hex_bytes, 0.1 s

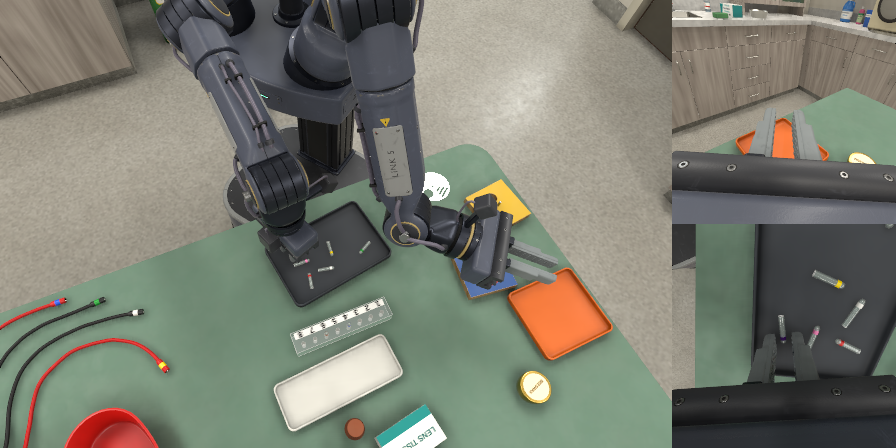R -75 736 334, 0 100 1, 69 1 -73, 16. L 323 616 250, 94 17 -30, -30 0 -95, 17. Camera 753, 1 88 47, 100 -1 0

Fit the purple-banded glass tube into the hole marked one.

800800800800800800E86800800800800800800D8B
